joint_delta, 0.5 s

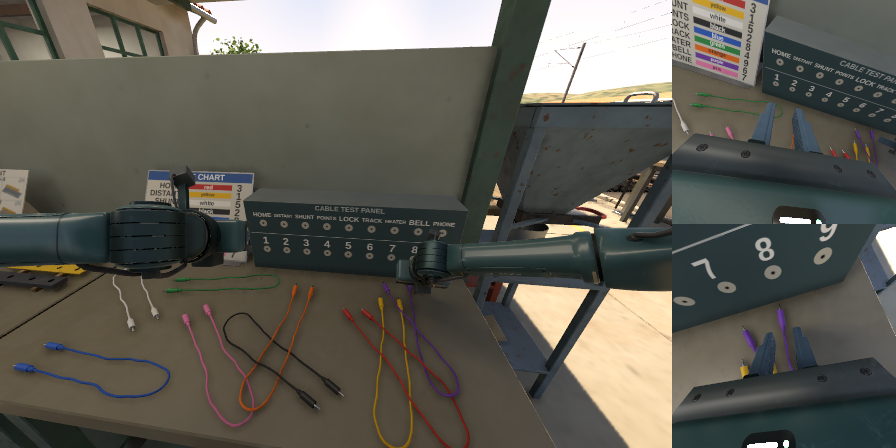R joints 104 24 -123 88 -120 52 85, 636 -137 59, 64 -5 -76, -7 -100 1, 25. L joints 130 63 -118 135 -134 73 88, 494 251 249, 87 11 -47, 12 -99 0, 26. Torso joints 386. Base. Camera 121 11 466, 90 11 -43, 12 -99 0

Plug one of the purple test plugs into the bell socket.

R459467506403518467452500 B500500500
